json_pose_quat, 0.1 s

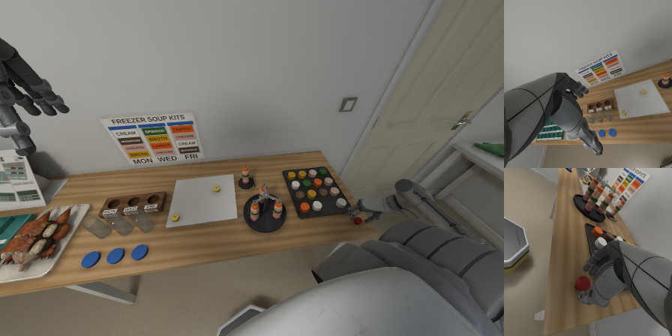R 220 -674 42, 0 0 -100, 78 63 0, 43, tips 14 21 134, 25 80 135, 7 80 135, -11 44 71. L 472 118 636, 0 0 -100, -100 0 0, 104, tips 9 10 133, 25 -112 135, 6 -113 135, -11 -113 131. Base. Head -29 44. Camera 124 -42 763, 62 -35 -70, -49 -87 0
{"right": {"position": [0.220, -0.674, 0.042], "rotation": [0.001, 0.431, 0.902, 0.002], "gripper": 0.043, "thumb": [0.014, 0.021, 0.134], "index": [0.025, 0.080, 0.135], "middle": [0.007, 0.080, 0.135], "ring": [-0.011, 0.044, 0.071]}, "left": {"position": [0.472, 0.118, 0.636], "rotation": [0.001, 0.707, -0.707, -0.001], "gripper": 0.104, "thumb": [0.009, 0.010, 0.133], "index": [0.025, -0.112, 0.135], "middle": [0.006, -0.113, 0.135], "ring": [-0.011, -0.113, 0.131]}, "base": [0.000, 0.000, 0.000], "head": [-0.511, 0.776]}

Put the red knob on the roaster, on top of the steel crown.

{"right": {"position": [0.220, -0.674, 0.030], "rotation": [0.001, 0.433, 0.902, 0.002], "gripper": 0.029, "thumb": [0.015, 0.030, 0.134], "index": [0.025, 0.072, 0.135], "middle": [0.007, 0.071, 0.135], "ring": [-0.011, 0.043, 0.071]}, "left": {"position": [0.473, 0.118, 0.636]}}
